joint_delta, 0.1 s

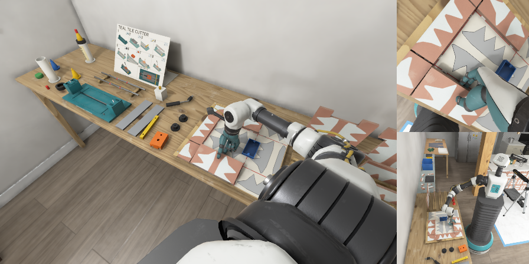R joints -6 57 84 -118 82 -115, 319 -403 37, -21 62 -75, 25 -71 -66, 22, tips 15 29 124, 24 66 125, 6 66 125, -10 41 59, -22 41 53. Torso joints 440. Base. Head -40 50. Camera 50 -56 706, 49 -41 -77, -64 -77 0

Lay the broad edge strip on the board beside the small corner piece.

R475502572412482569503t500498500i499503499m500503499r500499505l500499504 B500500500
